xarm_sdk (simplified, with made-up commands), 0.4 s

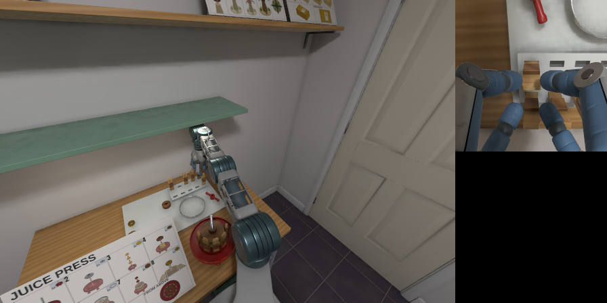R 728 -177 140, 0 0 -100, 72 70 0, 34, tips 0 -26 158, 27 0 157, 0 26 157, -26 0 157. Base. Camera 14 114 781, 69 -46 -55, -55 -83 0
arm.set_servo_cartesian([728.3, -177.3, 140.1, -179.9, 0.1, 134.3])
arm.set_gripper_position(179)
arm.move_thumb(0.0, -26.3, 157.7)
arm.move_index(26.8, 0.0, 157.5)
arm.move_middle(0.0, 26.4, 157.5)
arm.move_ring(-26.5, 0.0, 157.1)
base.move(0.0, 0.0, 0.0)

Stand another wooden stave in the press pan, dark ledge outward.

arm.set_servo_cartesian([729.2, -176.9, 121.4, -180.0, 0.3, 134.3])
arm.set_gripper_position(180)
arm.move_index(26.8, 0.0, 157.7)
arm.move_middle(0.0, 26.5, 157.4)
arm.move_ring(-27.0, 0.0, 157.2)
